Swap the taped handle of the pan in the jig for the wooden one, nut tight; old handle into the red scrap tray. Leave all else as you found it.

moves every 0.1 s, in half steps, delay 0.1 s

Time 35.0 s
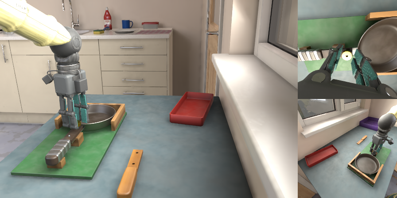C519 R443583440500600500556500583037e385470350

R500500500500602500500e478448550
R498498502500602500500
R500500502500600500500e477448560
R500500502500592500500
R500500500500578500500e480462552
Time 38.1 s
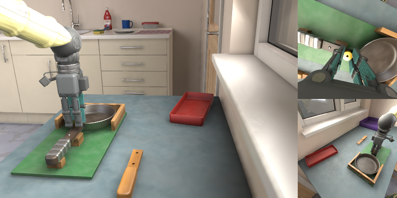C519 R443583440500600500497500600023e388477345

R500498500500396500500e513542473
R500498502500396498500
R500498502500396500500e513538477
R500498500500396500500
R500500500500396500500e510536483
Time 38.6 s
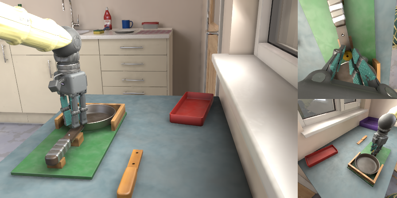C519 R443582440500600500420500560023e392489338

R500498500500396498500
R500496502500396498500e508530485
R500494502500406500500
R500496500500420500500
R500496500500442500500e505516494
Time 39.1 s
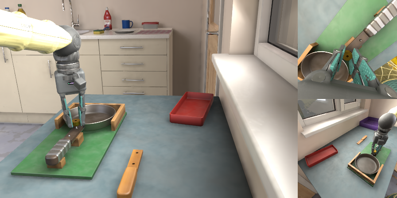C519 R443582440500600500409500458023e394497334

R500498502500462500500
R500500502500482500500
hold
hold
R500486500500500500500
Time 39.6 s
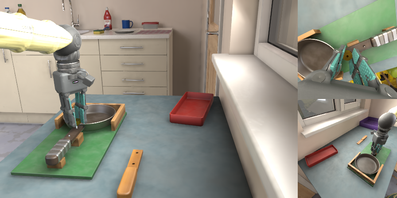C519 R443582440500600500427500432023e394499333

R500474500
R500470502
R500470500498504500500
R509476489500518500500e491496495
R519482478500536500500e489502489
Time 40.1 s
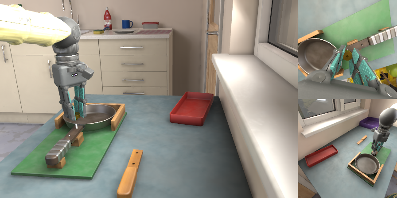C519 R443576440500600500426500433023e393497333

R530492465500556500500e485500488
R541498456500574500500e481498486
R544500451500584500500e483498486
R544506451500588500500e485494490
R537522460500584500500e492496497
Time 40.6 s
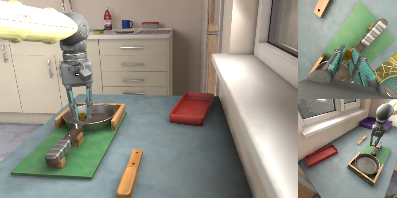C519 R452574430500600500401500484023e389497329

R525538473498576500500e500502500
R513552487498566500500e506504501
R502562496500556500500
R500558500500538498500
R500548502500520498500
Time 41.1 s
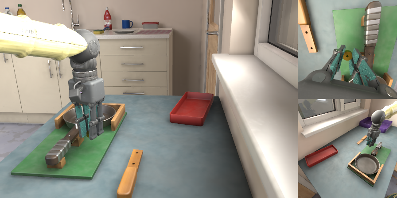C519 R458585423499600500414499551023e389497329

R498528502500510500500
R498510500
hold
hold
R500500502
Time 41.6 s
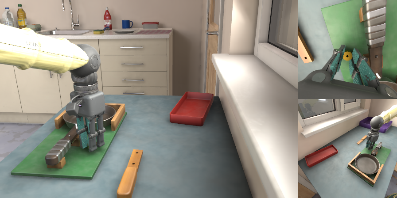C519 R458593423500600500420500560023e391498330

hold
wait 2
R500498500500500500520
hold
hold
R500500502
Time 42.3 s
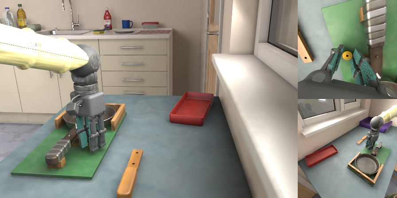C519 R458593423500600500420500559041e391498330

hold
hold
hold
R500484500
R500470500500504500500e492496495
R498464502500520500500e490490497
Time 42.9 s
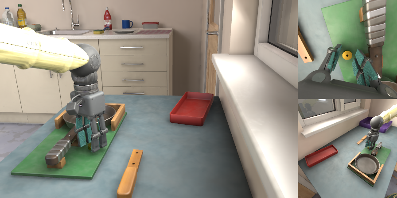C519 R458591423500600500420500559043e390498330

R498468502500540500500e489480505
R500468502500562500500e487472509
R500466500500578500500e485468510
R498464500500584500500e485464512
R496464500500588500500e482460514
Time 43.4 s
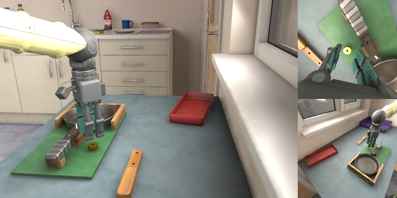C519 R458582423500600500454500589043e387492331

R490468499500590500500e478460514
R486474498500592500503e475462511
R480480496500590500500e473462511
R475484493500590502503e469460511
R469488492502590502500e465460508
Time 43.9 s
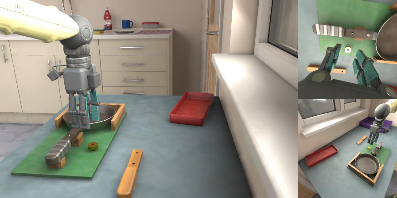C519 R455574422501600500538500592046e380481334

R467492492502590500500e463460508
R465496490500590500500e462458512
R461498490500590502505e460458516
R465496492500582500500e462460516
R471496493500570500500e466462516
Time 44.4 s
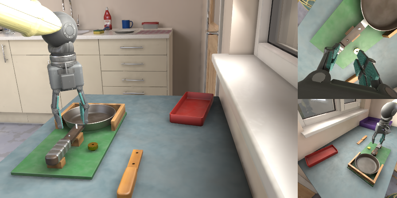C519 R445573419500600500595500530054e370470337

R479498494500552502500e474470515
R486498496500534502500e483482512
R492498499500516500500e491492505
Re498496502
hold
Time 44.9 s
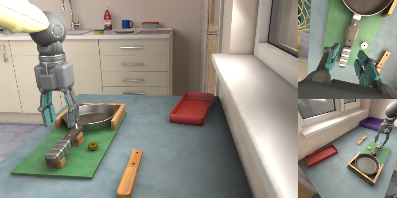C519 R440572418500600500599500487054e363463341

R500502500
hold
hold
R499512494
R500528486e507512491
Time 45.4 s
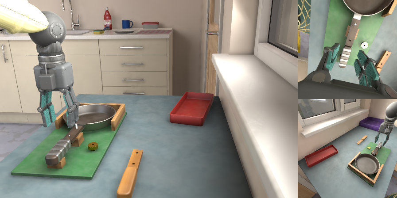C519 R440572418500600500599500487054e363463341

R500546482500498500500e515518490
R500558482e519518492
R499554490e522516498
R498542498e520510504
R500524502e513504506
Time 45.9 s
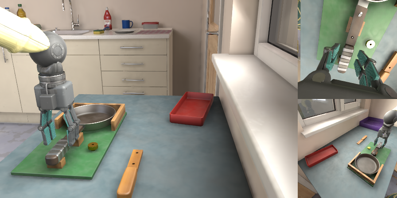C519 R440585414500600500599500488054e367467339

R500510502e506502503
R500502500e502502500
hold
hold
R500500502500500500468
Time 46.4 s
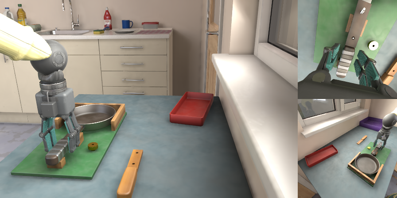C519 R440588414500600500599500488054e369468339

hold
hold
R500498500
hold
hold
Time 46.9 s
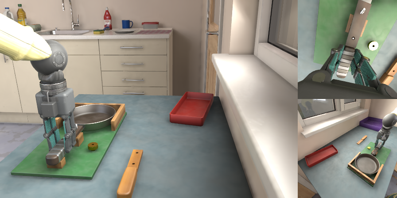C519 R440588414500600500599500488031e369468339

R500484500
R500468500
R498458502e479492494
R500454502e479492494
R506450505e482490500
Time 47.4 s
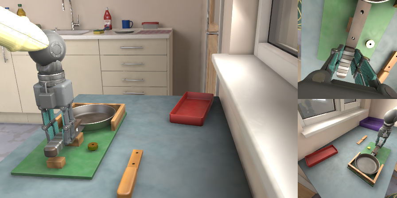C519 R440581414500600500599500488031e366466338

R511452511e491488509
R529466527498502500500e517488528
R547482544e543488545
R566494556500504500500e562490559
R573500563502506500500e569494568
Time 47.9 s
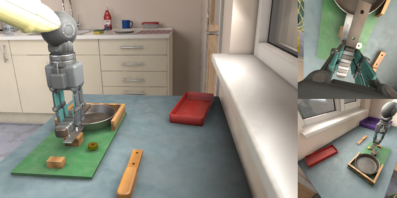C519 R448572421500600499599500486031e368463344

R577502565502506500500e571498570
R577502567500504498500e569502570
R577502567500504498500e565506570
R577502567502506498500e560512571
R579502567502506498500e558514571
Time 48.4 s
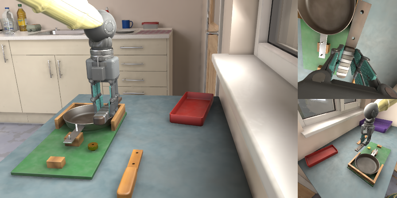C519 R470572439499600499598501481031e388463364

R577502565500506498500e558518571
R577500565500506498500e556522571
R579502567e554526571
R579502567500504498500e554530572
R577502565500506498500e550532572
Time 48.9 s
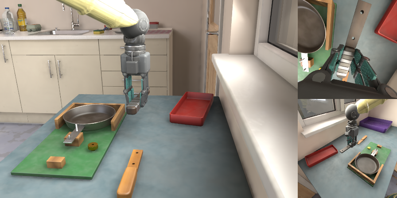C519 R492573457499600499597501477031e405469384

R577502565502506498500e548536574
R579502565500506498500e546540576
R579502565500506498500e545546580
R579502565500506498500e543550579
R579502565500506498500e543558583
